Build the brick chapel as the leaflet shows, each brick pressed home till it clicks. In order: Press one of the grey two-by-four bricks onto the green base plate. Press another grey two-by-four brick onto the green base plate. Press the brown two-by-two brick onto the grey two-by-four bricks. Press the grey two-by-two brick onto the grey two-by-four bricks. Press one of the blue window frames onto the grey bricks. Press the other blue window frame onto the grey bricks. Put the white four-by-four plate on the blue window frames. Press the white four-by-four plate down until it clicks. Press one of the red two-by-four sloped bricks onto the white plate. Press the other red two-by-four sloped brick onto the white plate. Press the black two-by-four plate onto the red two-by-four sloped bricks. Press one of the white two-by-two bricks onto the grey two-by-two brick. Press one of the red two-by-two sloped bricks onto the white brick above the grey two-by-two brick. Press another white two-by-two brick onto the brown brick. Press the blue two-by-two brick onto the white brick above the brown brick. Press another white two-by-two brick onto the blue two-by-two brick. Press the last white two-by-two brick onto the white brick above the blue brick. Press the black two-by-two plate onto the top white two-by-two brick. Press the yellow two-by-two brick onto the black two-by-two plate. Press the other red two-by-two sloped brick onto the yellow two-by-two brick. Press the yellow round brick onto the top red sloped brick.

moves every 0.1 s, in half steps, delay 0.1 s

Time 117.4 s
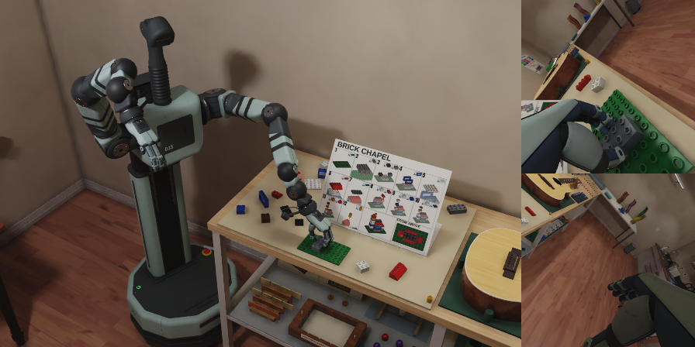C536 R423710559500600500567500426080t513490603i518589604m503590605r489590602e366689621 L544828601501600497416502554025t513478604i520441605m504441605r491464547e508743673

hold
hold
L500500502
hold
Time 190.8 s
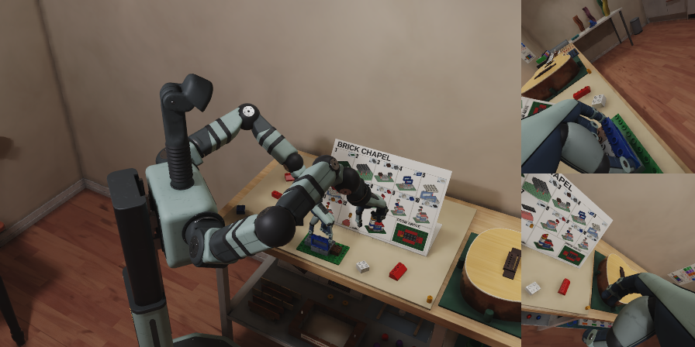C536 R570754542499600500590501543045t512510604i519568605m505568605r492534555e503705481 L544818594483595473415500552037t512493605i512423606m505462553r492463546e483736659

hold
hold
L498506502
L496510501
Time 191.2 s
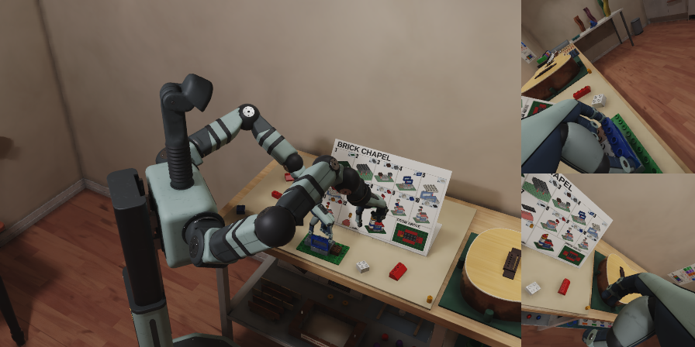C536 R570754542499600500590501543045t512510604i519568605m505568605r492534555e503705481 L544818594484595473415500552037t512493605i512423606m505462553r492463546e483736659

L496512501
L495516503
L495518503
L495518503
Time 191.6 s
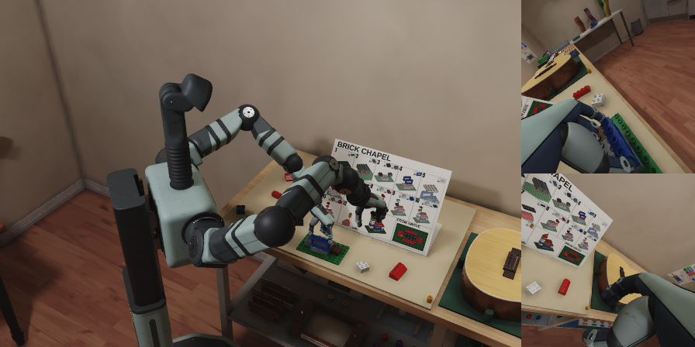C536 R570754542500600500590501543045t512510604i519568605m505568605r492534555e503705481 L544819594484595473415501552037t513492605i512423606m505462553r492463546e484737659

hold
L493516503t500465492i503536495
L493516503502500502500
hold
L493514503t499473495i501528498
L496506501t499491500i500509501
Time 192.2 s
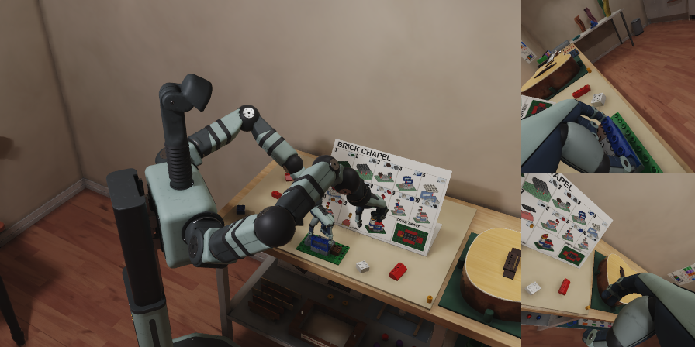C536 R570754542499600500590501543045t512510604i519568605m505568605r492534555e503705481 L544820594484595473415500552037t513492605i513423606m505462553r492463546e484737659

L498500500500500500500t500501500i500500501
L498498500i500500501
Li500499500
Lt500499500
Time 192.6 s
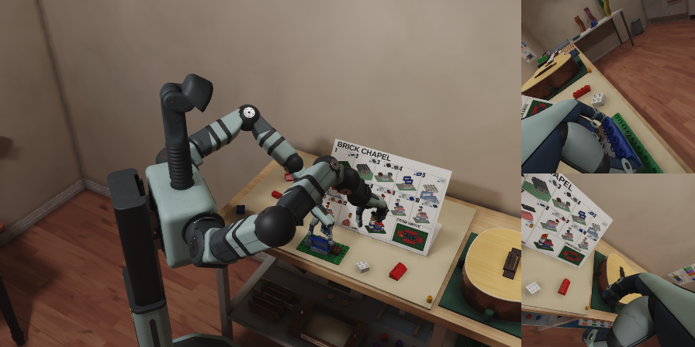C536 R570754542499600500590501543045t512510604i519568605m505568605r492534555e503705481 L544819594484595473414500552042t513496605i513420606m505462553r492463546e483737659

L496498499t500502500i500499500
L497486506t500506499i500494498m500501503r500501502
L498472514t499511499i500491497m500501506r500502505
L481464536505498497500t499510500m500501506r500502506
L459464557509496495500t500506500i500494498m500500505r500502505e453470542
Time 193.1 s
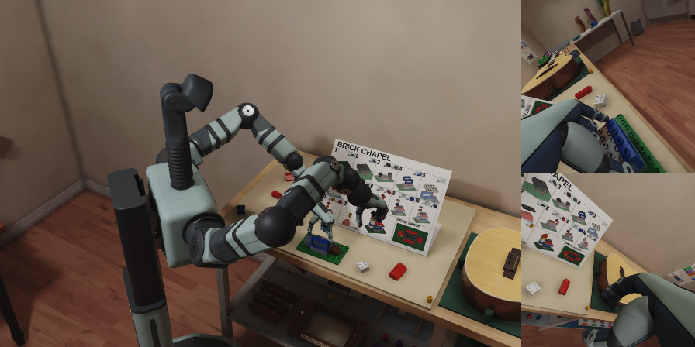C536 R571754542499600500591501543045t512510604i519568605m505568605r492534555e503705481 L544816596484595473414500552051t513504604i513416605m505464557r492465550e480733661

L443476568509494495500t500501500m500500504r500501504
L432488575511494494500t500499500r500500503
L428492578513492494500i500498499
L430494576511492496500t500499500
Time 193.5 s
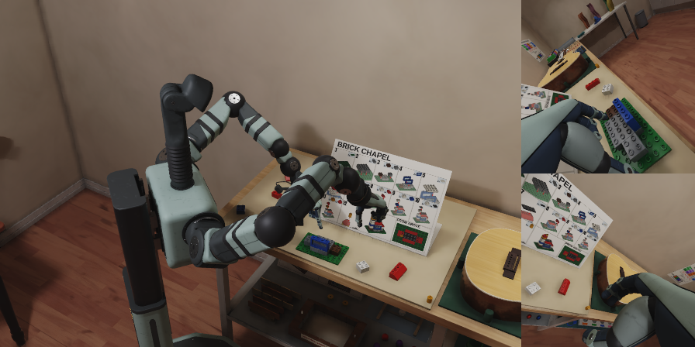C536 R570754542499600500590501543045t512510604i519568605m505568605r492534555e503705481 L531811612490598481412500548055t513507604i513414605m505464562r492466555e465727673

L434494577511494496500i500499500
L438494580513494494500i500499500
L447494587515494494500i499500500e413508538
L460496591515492496500e420518533
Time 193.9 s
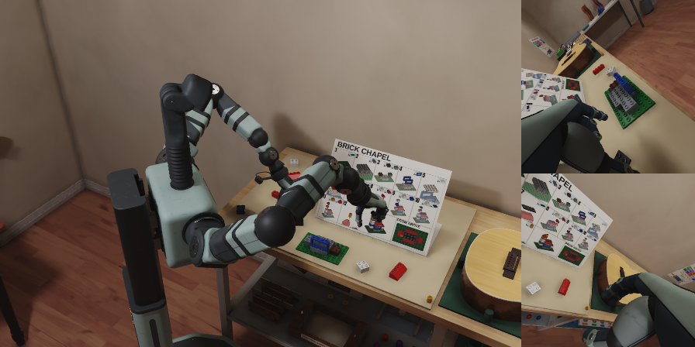C536 R570754542499600500590501543045t512510604i519568605m505568605r492534555e503705481 L517810630496599489409501543054t513506604i513414605m505464562r492466555e445727683

L476498595513492496500i500501500
L487498599513494496500
L501498599515494496500
L516498597515492494500
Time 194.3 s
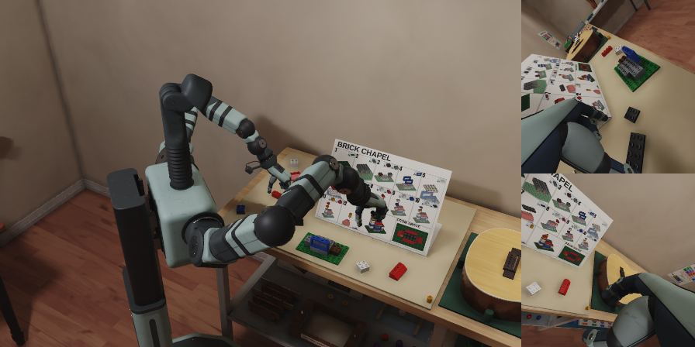C536 R570754542499600500590501543045t512510604i519568605m505568605r492534555e503705481 L513810652500600499407500538054t513506604i513415605m505464562r492466555e431731687

L528500593515492494500
L541500589515492496500
L555498581515492496500
L566498573515492496500
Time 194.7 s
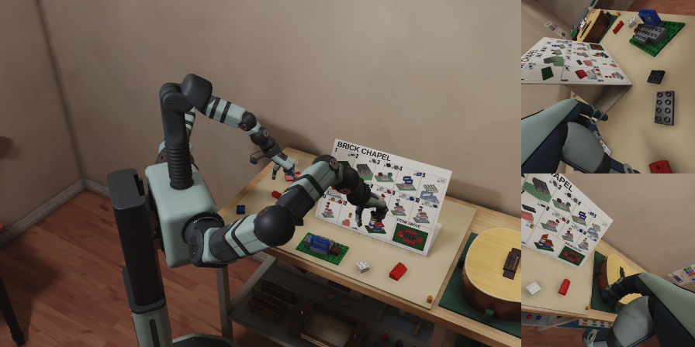C536 R570754542500600499591501543045t512510604i519568605m505568605r492534555e503705481 L521810673503599510405500532054t513506604i513415605m505464562r492466555e435731686

L573498566515492496500
L578498560515492496500
L580498559515492494500
L580498559513492494500
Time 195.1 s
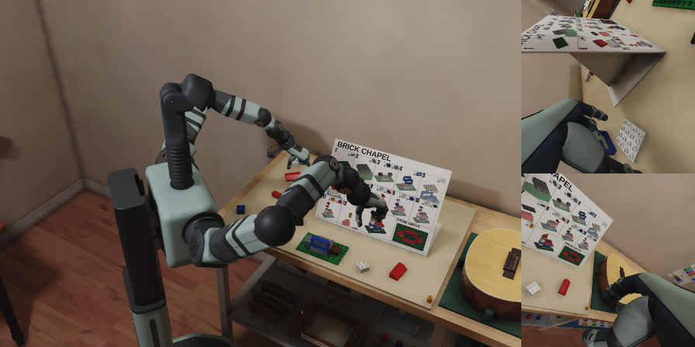C536 R570754542500600499591501543045t512510604i519568605m505568605r492534555e503705481 L538810688504598520404499526054t513506604i513415605m505464562r492466555e451730682

L578500560513494496500e577532473
L573506555515494496500
L545514539
L519516519
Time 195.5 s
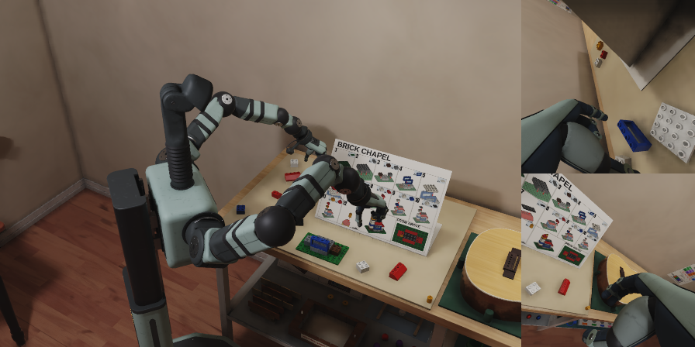C536 R570754542500600499591501543045t512510604i519568605m505568605r492534555e503705481 L554811701506595530402499522054t513506604i513415605m505464562r492466555e466737676

L501510506
L496502501
hold
hold
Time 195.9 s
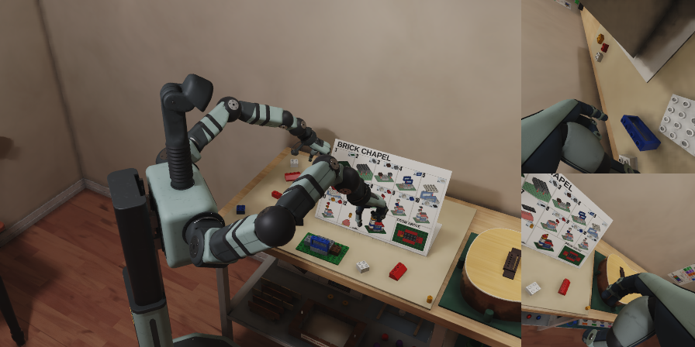C536 R570754542500600500590501543045t512510604i519568605m505568605r492534555e503705481 L555813703506595530402500521054t513506604i513415605m505464562r492466555e467738676

hold
hold
L498498498
L499498496
hold
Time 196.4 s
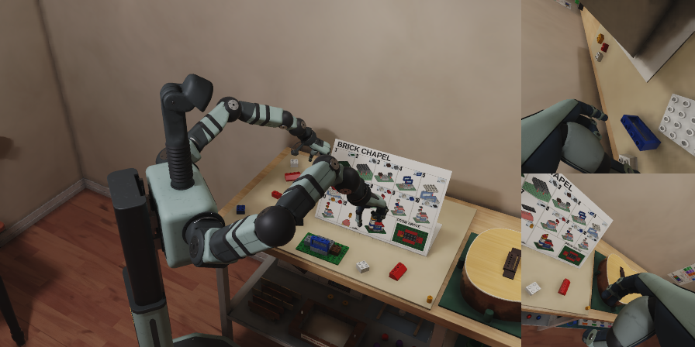C536 R570754542499600499590501543045t512510604i519568605m505568605r492534555e503705481 L555813703506595530402500521054t513506604i513415605m505464562r492466555e467738676

hold
hold
L505508495
L511518492500502498500
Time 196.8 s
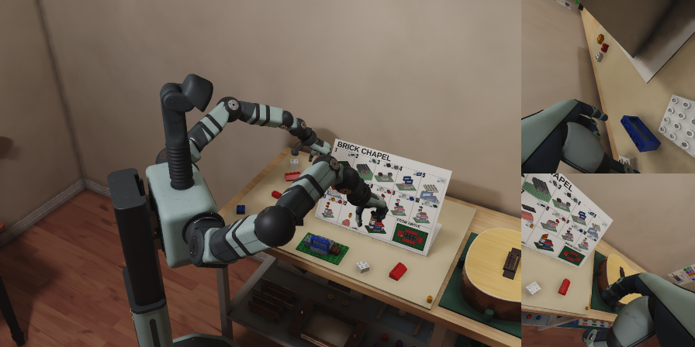C536 R570754542500600500590501543045t512510604i519568605m505568605r492534555e503705481 L556814702506595530402500521054t513506604i513415605m505464562r492466555e467739676

L518530489500506498500
L520538491500506500500
L514538498
L506532503
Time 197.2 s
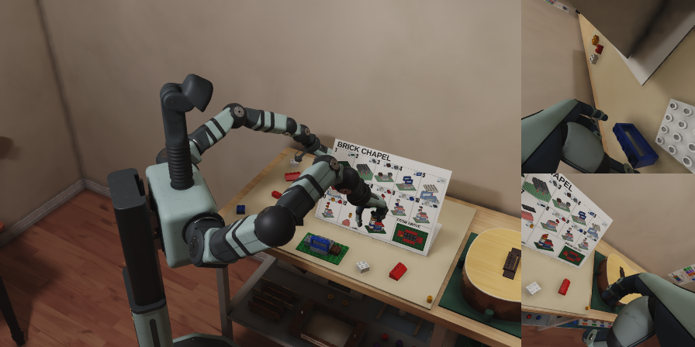C536 R570754542499600500591501543045t512510604i519568605m505568605r492534555e503705481 L560822701507595530403500525054t513506604i513415605m505464562r492466555e472745673

L499524506
L499516506
L499508504
hold
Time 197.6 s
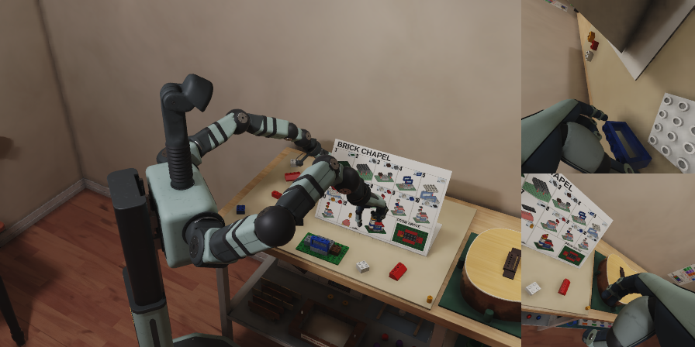C536 R570754542500600499590501543045t512510604i519568605m505568605r492534555e503705481 L561826702507595530403500525054t513506604i513415605m505464562r492466555e474749673

hold
L496496497
hold
hold
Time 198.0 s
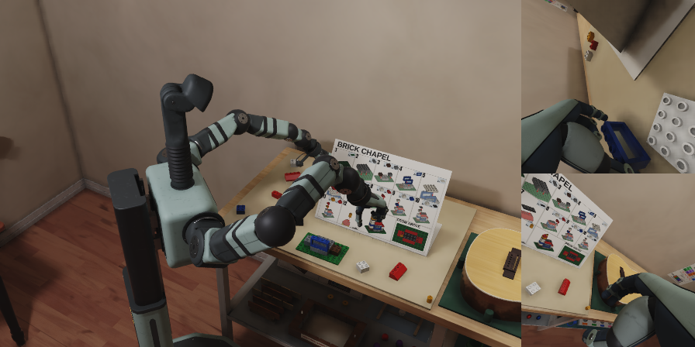C536 R570754542499600500590501543045t512510604i519568605m505568605r492534555e503705481 L561826702508595530403500525054t513506604i513415605m505464562r492466555e474749673

Lt500497500i500503500
Lt500494500i500507500
Lt500494500
Lt500494500i500506500
Lt500494500i500506500
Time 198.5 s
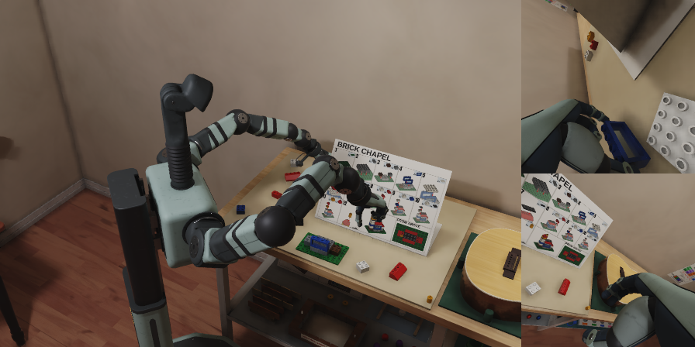C536 R570754542499600500590501543045t512510604i519568605m505568605r492534555e503705481 L561826702508595530403500524044t513499604i513423605m505464562r492466555e474749673

Lt500494500i500507500
Lt500493501i500507501
Lt501478499i501521499m500500498r500500498
Lt502465494i503534494m500500497
Lt503461491i504538491r500500497
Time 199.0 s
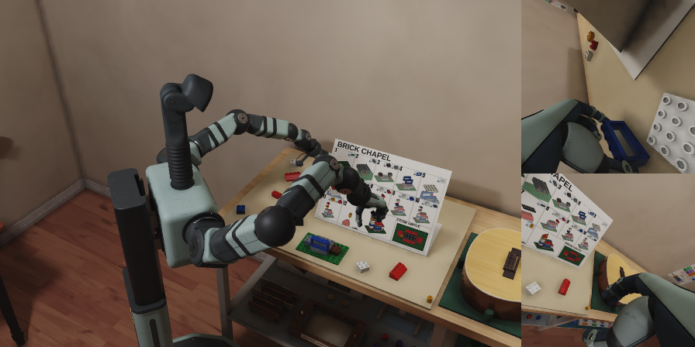C536 R570754542499600500590501543045t512510604i519568605m505568605r492534555e503705481 L561826702508595530403500524039t513496605i512426605m505464561r492466554e474749673

Li504538491m500500497
Lt502462492r500500498
Lm500500497r500500498
Lt504462492r500500498
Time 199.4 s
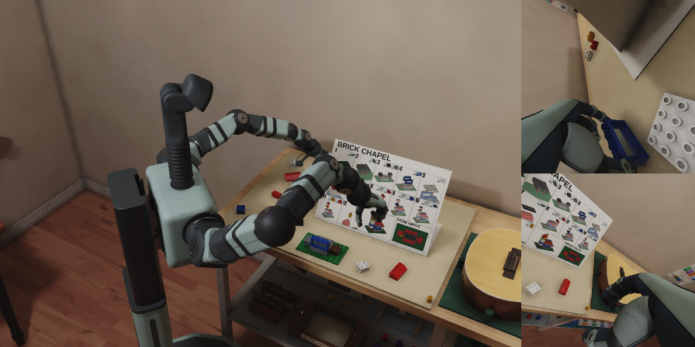C536 R570754542499600500590501543045t512510604i519568605m505568605r492534555e503705481 L561826702508595530403500524038t512495605i515426606m505464557r492466552e474749673

L496498499
L496484499m500500498r500500498
L492466499
L470452498500502500500
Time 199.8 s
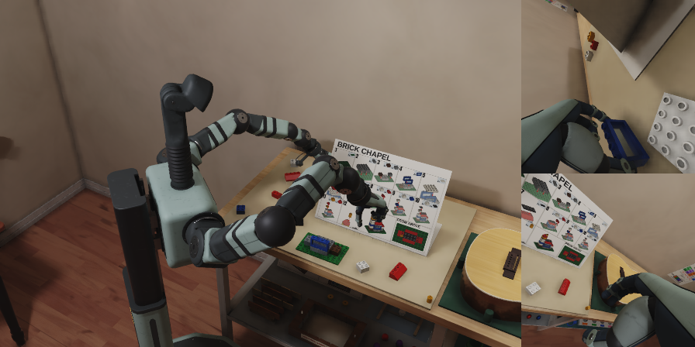C536 R570754542499600499590501543045t512510604i519568605m505568605r492534555e503705481 L561824702508595530403500524038t512495605i515426606m505463555r492466549e472746673

L442448497500504500500t505462491m500499498r500499498
L414458495500506500500
L396472492500506500500e402460544
L393480486500506500500e397474539
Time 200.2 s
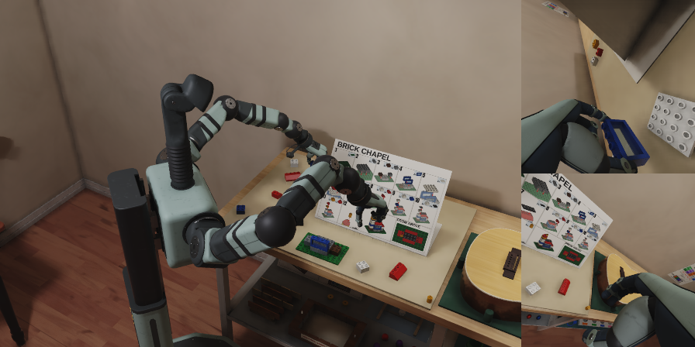C536 R570754542499600500590501543045t512510604i519568605m505568605r492534555e503705481 L546814702509595530404500528038t513495605i515426606m505463553r492465547e454734682

L399482473500508500500r500499500e401482530
L413484448500508502500e412492521
L428488427500508502500e429494512
L449492409500508502500e459492504
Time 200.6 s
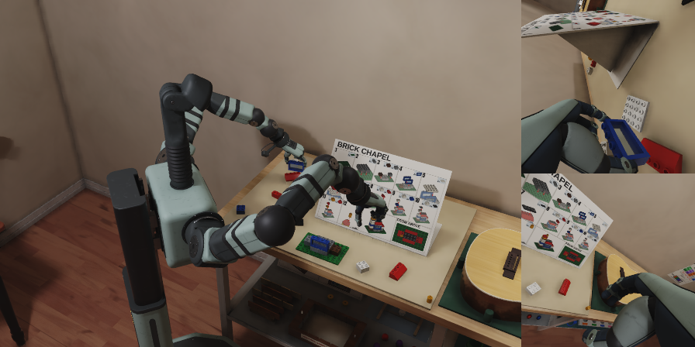C536 R570754542499600499590501543045t512510604i519568605m505568605r492534555e503705481 L526811693511595530406501533038t514495605i515426606m505462553r492464547e434732687

L471494399500506502500
L488498393500506500500
L500500391500506500500
L510498392498508500500
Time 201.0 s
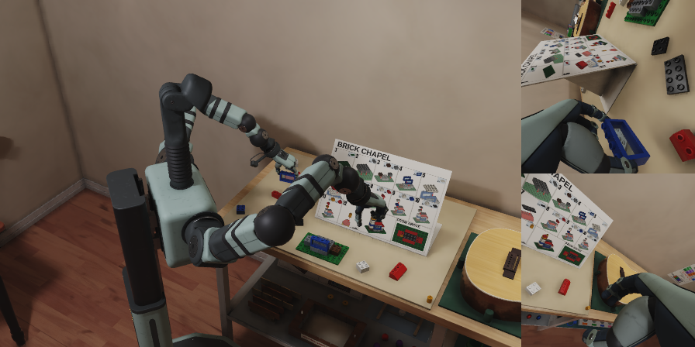C536 R570754542499600499590501543045t512510604i519568605m505568605r492534555e503705481 L521810671512595529407500538038t514495605i515426606m505462553r492464547e436728685

L520498396498508500500
L532498398500506500500t504462491
L539498401500506500500e592478451
L545498402500508500500e589486447
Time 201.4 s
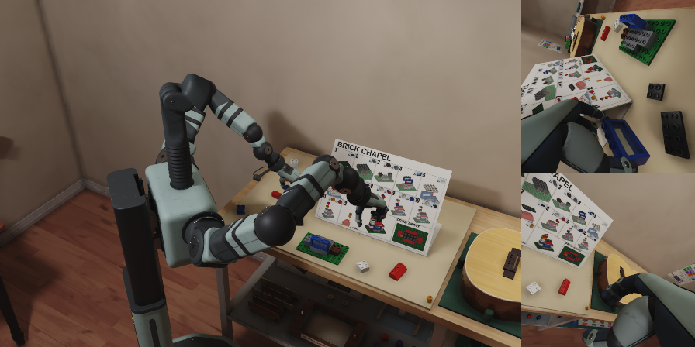C536 R570754542500600499591501543045t512510604i519568605m505568605r492534555e503705481 L526810648513595529409500542038t514495605i515426606m505462553r492464547e454721677

L547498404500506500500e588490438
L547498404498506500500
L548498406498506498500
L548498406500508498500
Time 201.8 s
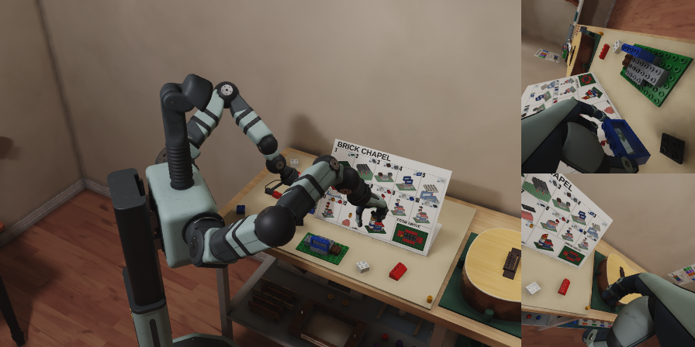C536 R570754542499600499591501543045t512510604i519568605m505568605r492534555e503705481 L537810626514595527412500547038t515495605i515426606m505462553r492464547e472719662

L546500408500508500500
L543510413500506500500
L537520427500504498500
L521526457
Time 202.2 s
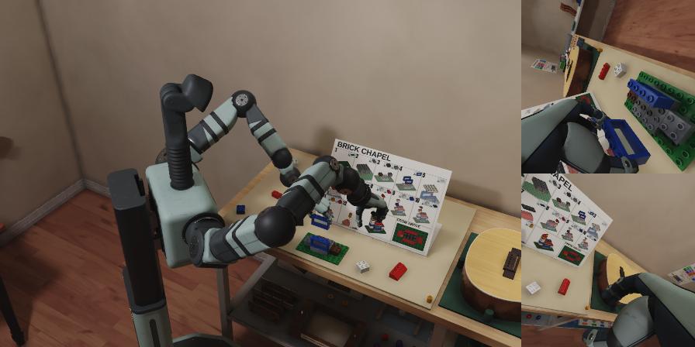C536 R570754542499600500591501543045t512510604i519568605m505568605r492534555e503705481 L548812606515595527414499551038t515495605i515426606m505462553r492464547e484721646

L506526485
L500514502
L495504503
hold
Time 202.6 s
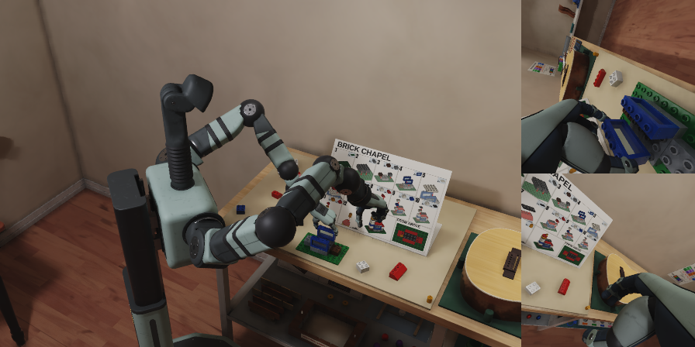C536 R570754542499600500590501543045t512510604i519568605m505568605r492534555e503705481 L550816603516595527414500551038t515495605i515426606m505462553r492464547e487724644

hold
L498502502502500498500
L495506503505500497500e504508499
L493508503e504510501
